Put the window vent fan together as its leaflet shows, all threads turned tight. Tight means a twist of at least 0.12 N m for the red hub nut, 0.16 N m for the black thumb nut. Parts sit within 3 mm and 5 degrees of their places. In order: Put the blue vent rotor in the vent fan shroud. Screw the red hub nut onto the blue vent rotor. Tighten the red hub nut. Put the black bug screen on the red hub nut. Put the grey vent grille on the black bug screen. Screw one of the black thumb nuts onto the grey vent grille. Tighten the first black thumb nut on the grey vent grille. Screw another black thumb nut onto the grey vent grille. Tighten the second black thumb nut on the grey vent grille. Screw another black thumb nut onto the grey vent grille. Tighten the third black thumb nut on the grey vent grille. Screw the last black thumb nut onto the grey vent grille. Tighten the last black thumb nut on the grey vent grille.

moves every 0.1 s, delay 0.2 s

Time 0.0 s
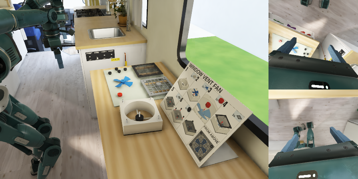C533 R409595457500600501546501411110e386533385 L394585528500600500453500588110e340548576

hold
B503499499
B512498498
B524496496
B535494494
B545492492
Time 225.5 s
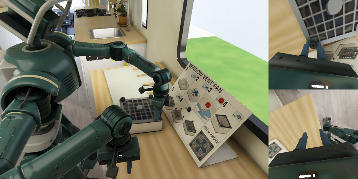C533 R490627334500600503401500485043e431583287 L530646416500600500549500587025e481587473

L500501500501557500500
L500501500501557500500
L500501500500557499500
L500501500500558499500e501499501
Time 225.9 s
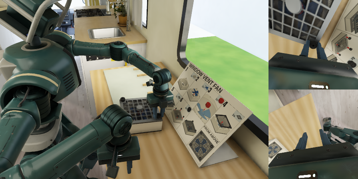C533 R490626334500600503401500485043e431581287 L530646416500600500595500531024e481587473

L500501500500558499500
L500501500500557499500
L500501500500555500500
L500500501500546500504e501497499
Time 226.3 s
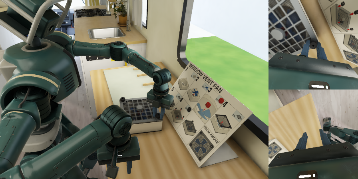C533 R490627334500600503401500485043e431582287 L530647416500600500580499440025e481587473

L500500500500534499500
L500500500500520499500
hold
hold
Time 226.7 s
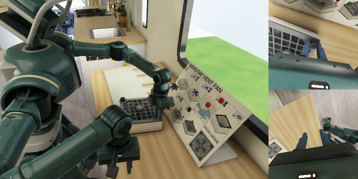C533 R490627334500600503401500485043e431583287 L530647416500600499526499403025e481587474

hold
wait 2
L500500500500501500515
L500498500
L500490500
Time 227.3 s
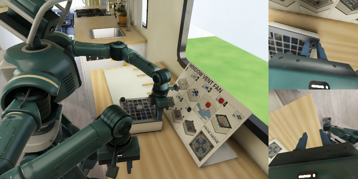C533 R490627334500600503401500485043e431583287 L530647416501600499520499402024e481587474

L497480501
L489470506501500500500
L479464512501500501531
L471464517
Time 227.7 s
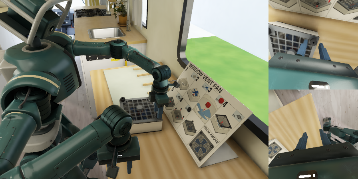C533 R490627333500600503401500485043e431583287 L529641417501600500519499402039e481585474

L466467519e495481537
L468473518e495483530
L473478515e494487525
L480484511
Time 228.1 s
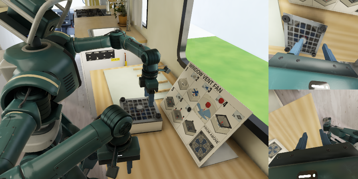C533 R490627334500600503401500485043e431582287 L516626424501600500519500402070e480577487

L486488508
L493494504
L498498501
L500500500
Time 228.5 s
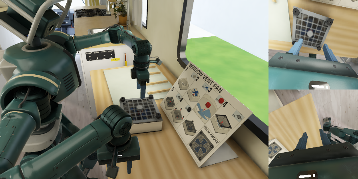C533 R490627334500600503401500485043e431582287 L508619428500600500519500402070e478573496

hold
hold
hold
hold
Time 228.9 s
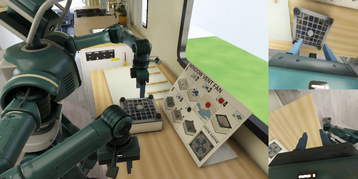C533 R490627334500600503401500485043e431582287 L508619428500600500519500402070e478572496

hold
hold
hold
hold
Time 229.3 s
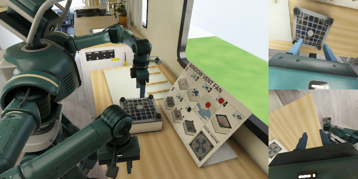C533 R490627334500600503401500485043e431582287 L508619428500600500519500402070e478572496

done
